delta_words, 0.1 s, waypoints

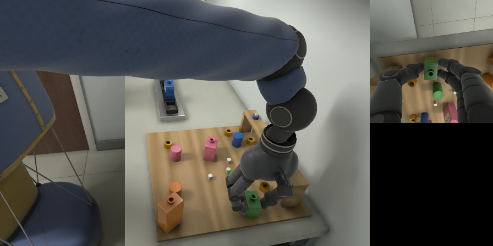R 184 478 320, -1 100 -1, -100 -1 -1, 30, tips 0 -28 177, 15 25 178, -15 25 178. Base. Camera 531, 3 62 78, 100 -5 0

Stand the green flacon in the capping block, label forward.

R right 0 tipaway 1 close 18t500519494i500485496m500487496 B500500500
